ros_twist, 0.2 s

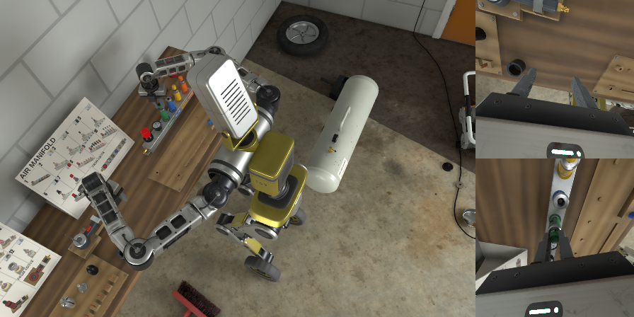R 529 -107 940, 1 0 -100, -91 -40 -1, 16. L 398 375 958, 0 0 -100, 0 -100 0, 70. Base. Camera -395 591 2234, 32 -40 -86, -88 -46 -12

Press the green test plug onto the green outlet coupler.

right_twist: {linear: {x: -0.001, y: 0.000, z: -0.030}, angular: {x: 0.00, y: 0.00, z: 0.00}}
right_gripper: {position: 0.000}
left_twist: {linear: {x: 0.000, y: 0.000, z: 0.000}, angular: {x: 0.00, y: 0.00, z: 0.00}}
left_gripper: {position: 0.070}
cmd_vel: {linear: {x: 0.000, y: 0.000}, angular: {z: 0.00}}
